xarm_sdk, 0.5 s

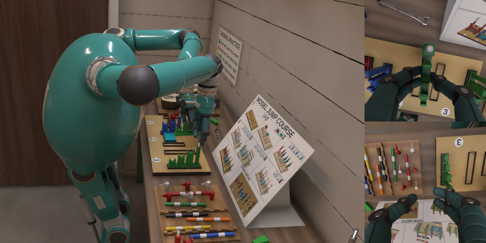R 314 -337 185, 0 0 -100, 0 100 0, 28, tips 0 -23 146, 12 22 146, -12 22 147. L 325 -114 117, 19 3 -98, 15 -99 0, 6, tips 0 12 145, 12 -11 146, -12 -11 146. Base. Camera 59 -1272 685, 18 89 -42, 98 -16 9
right.set_servo_cartesian([314.4, -336.8, 185.4, -179.8, -0.1, -180.0])
right.set_gripper_position(189)
right.move_thumb(0.0, -23.3, 145.6)
right.move_index(11.5, 21.8, 146.3)
right.move_middle(-11.5, 21.9, 146.7)
left.set_servo_cartesian([325.3, -114.4, 117.0, 179.8, -11.2, 8.8])
left.set_gripper_position(40)
left.move_thumb(0.0, 12.1, 145.0)
left.move_index(11.5, -10.7, 146.3)
left.move_middle(-11.5, -11.3, 146.4)
base.move(0.0, 0.0, 0.0)

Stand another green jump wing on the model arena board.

right.set_servo_cartesian([314.1, -337.1, 185.1, -179.8, -0.2, -180.0])
right.set_gripper_position(193)
right.move_thumb(0.0, -23.8, 145.6)
right.move_index(11.5, 21.9, 146.2)
right.move_middle(-11.5, 22.2, 146.3)
left.set_servo_cartesian([287.1, -159.4, 74.8, 179.9, -11.7, 0.3])
left.set_gripper_position(0)
left.move_thumb(0.0, -1.7, 138.9)
left.move_index(11.5, -0.4, 142.2)
left.move_middle(-11.5, 0.7, 141.5)
base.move(0.0, 0.1, 0.0)
